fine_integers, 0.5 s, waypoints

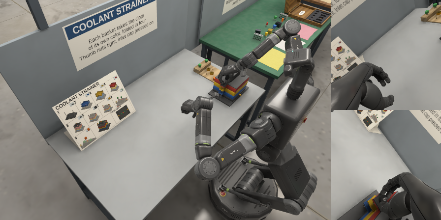R 410 -77 160, 3 -4 -100, 90 43 1, 13, tips 14 33 124, 24 61 125, 6 61 125, -10 43 56, -22 42 51. L 397 281 162, -1 -9 -100, -99 17 0, 28, tips 15 -25 124, 24 -68 125, 6 -69 125, -10 -40 66, -22 -39 59. Base. Camera -93 1021 1188, 45 -48 -75, -73 -68 0
41033,-7695,15976,16566,26136,-289,1277,1442,3341,12420,2416,6091,12538,602,6145,12514,-984,4299,5571,-2168,4158,5061,39714,28102,16250,19799,-23473,939,2798,1498,-2550,12448,2376,-6844,12526,632,-6850,12530,-994,-3997,6602,-2153,-3907,5936,0,0,0

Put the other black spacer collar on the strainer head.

41033,-7695,15376,16567,26135,-285,4,1520,4746,11952,2270,5480,12259,639,5483,12242,-996,4325,5553,-2092,4081,5110,39769,28029,16252,19795,-23470,938,2850,1513,-2557,12449,2373,-6772,12549,641,-6782,12550,-1000,-3998,6615,-2060,-3910,5881,4,37,1
